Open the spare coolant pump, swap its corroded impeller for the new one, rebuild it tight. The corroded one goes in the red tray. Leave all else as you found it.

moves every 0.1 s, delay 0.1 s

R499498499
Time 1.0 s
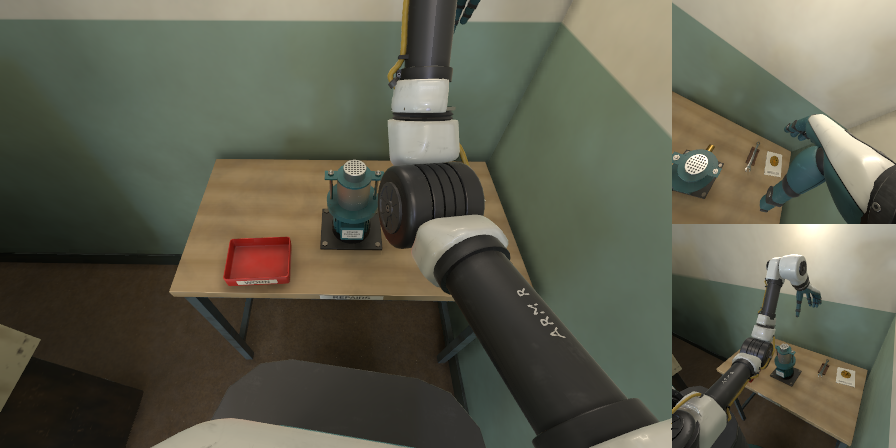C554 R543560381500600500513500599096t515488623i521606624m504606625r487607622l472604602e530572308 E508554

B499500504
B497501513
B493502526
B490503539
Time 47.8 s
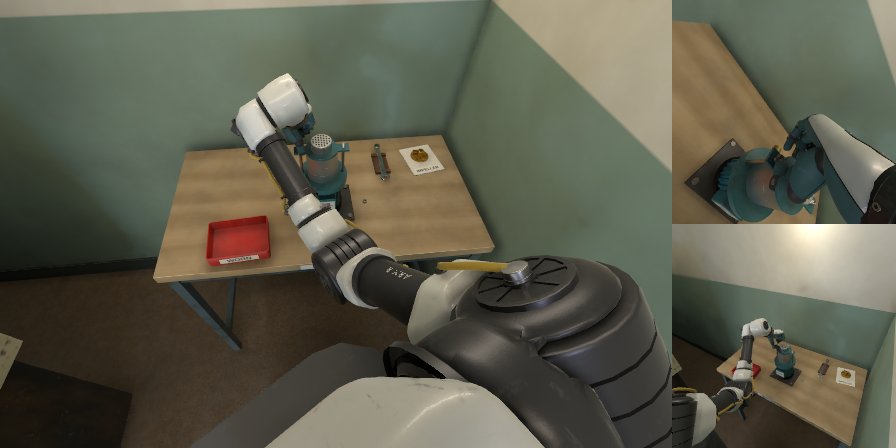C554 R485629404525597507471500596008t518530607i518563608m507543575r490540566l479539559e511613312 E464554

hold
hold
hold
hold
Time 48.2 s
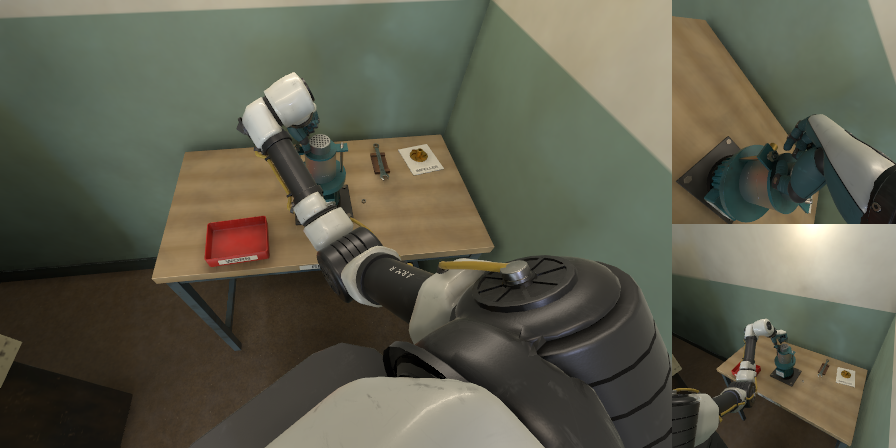C554 R485629404525597507471500596007t517531607i518563608m507543575r490540566l479539559e511613311 E464554

hold
R501498497
hold
hold
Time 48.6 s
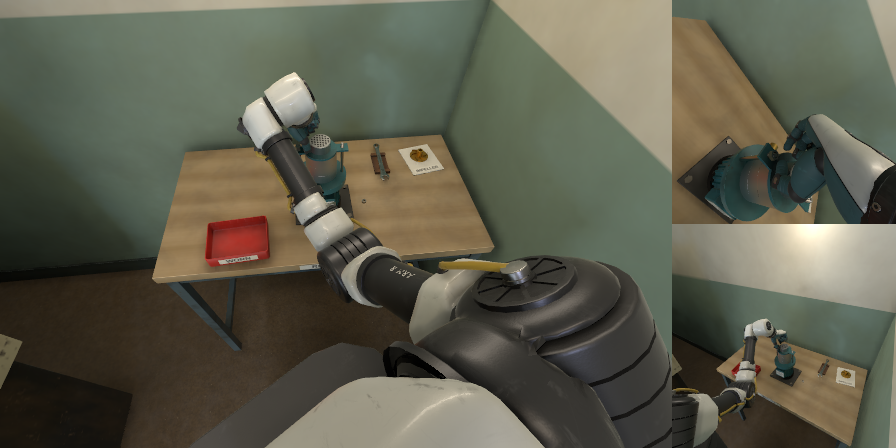C554 R485629403525597508471500596007t517531607i518563608m507543575r490540566l479539559e511613311 E464554

hold
R499494495498500505500
R500489493497500511500
R505484490496500515500
R509484488496500515500
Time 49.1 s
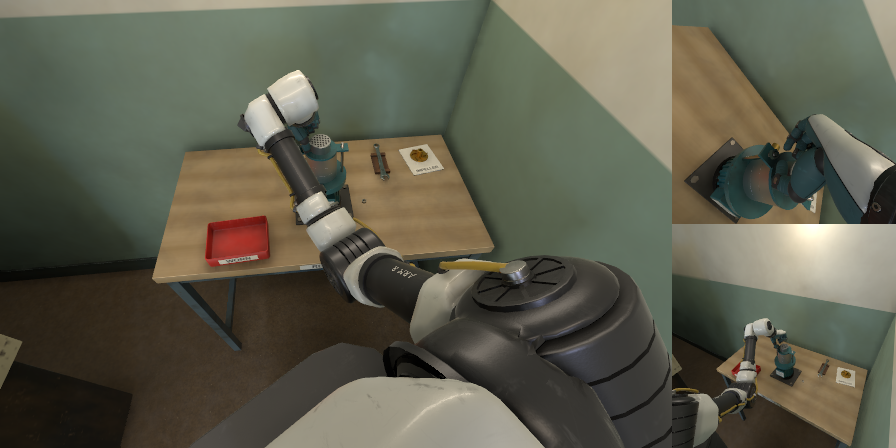C554 R484627402516599505471500596007t517531607i518563608m507543575r490540566l479539559e515614312 E464554

R512487485496500512500
R511492485497500509500
R507497489
hold
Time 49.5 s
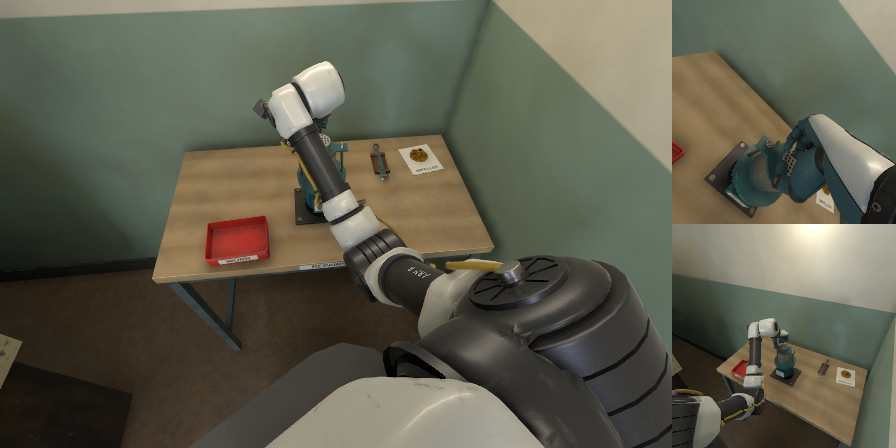C554 R488623397501600500471500596007t517531607i518563608m507543575r490540566l479539559e524617312 E464554

R500498498500500501500
hold
hold
R500498499
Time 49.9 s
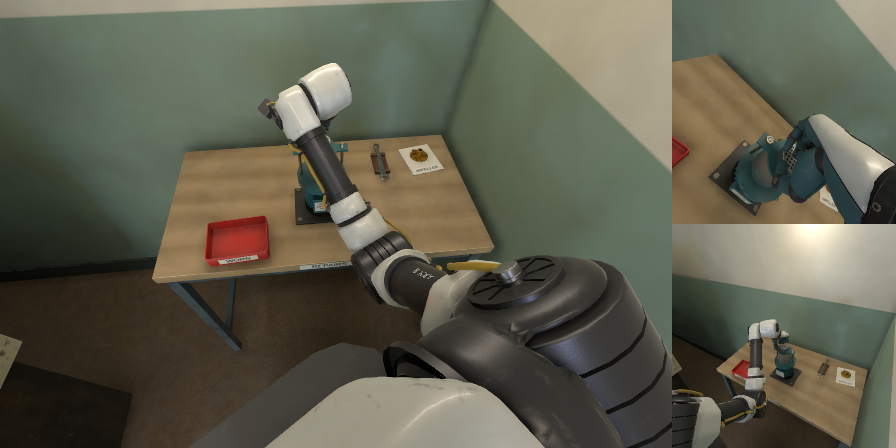C554 R488624396500600500471500596007t517531607i518563608m507543575r490540566l479539559e525617312 E464554

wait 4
R500498499
R500499500
hold
R499498499
